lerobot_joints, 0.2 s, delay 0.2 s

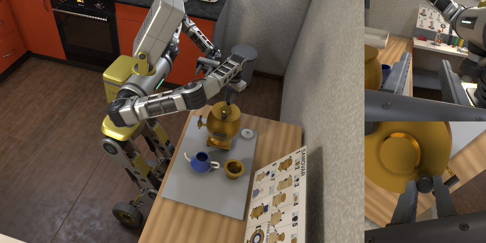R joints 114 -13 -99 66 -63 87 10, 399 139 252, 0 0 -100, -92 40 0, 23. L joints 68 109 -95 127 5 74 -118, 229 231 277, 1 -99 12, -100 -1 0, 40. Torso joints 356. Base. Camera 550 -925 1202, -23 65 -73, 93 38 5
{"right_j1.pos": 114.1, "right_j2.pos": -12.8, "right_j3.pos": -98.7, "right_j4.pos": 65.6, "right_j5.pos": -62.8, "right_j6.pos": 87.3, "right_j7.pos": 9.8, "right_grip.pos": 21, "left_j1.pos": 68.0, "left_j2.pos": 108.8, "left_j3.pos": -95.3, "left_j4.pos": 127.2, "left_j5.pos": 4.9, "left_j6.pos": 74.3, "left_j7.pos": -118.2, "left_grip.pos": 36, "t1.pos": 356.4, "forward.pos": 0.0, "left.pos": 0.0, "turn_left.pos": 0.0}

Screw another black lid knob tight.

{"right_j1.pos": 118.3, "right_j2.pos": -13.7, "right_j3.pos": -104.3, "right_j4.pos": 65.7, "right_j5.pos": -56.3, "right_j6.pos": 83.7, "right_j7.pos": 59.4, "right_grip.pos": 15, "left_j1.pos": 68.1, "left_j2.pos": 108.8, "left_j3.pos": -95.2, "left_j4.pos": 127.3, "left_j5.pos": 5.0, "left_j6.pos": 74.3, "left_j7.pos": -118.1, "left_grip.pos": 36, "t1.pos": 355.7, "forward.pos": -0.1, "left.pos": 0.0, "turn_left.pos": 0.0}
